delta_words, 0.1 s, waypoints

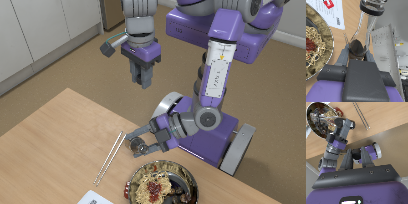R -30 479 564, 0 100 0, -71 0 70, 27. L -54 647 474, -90 42 -14, -42 -68 60, 46. Camera 772, 0 71 71, 100 0 0

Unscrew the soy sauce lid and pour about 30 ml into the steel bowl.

R down 1 cw 1 close 27 L right 1 down 2 away 2 tipaway 5 ccw 3 tipleft 1 close 10
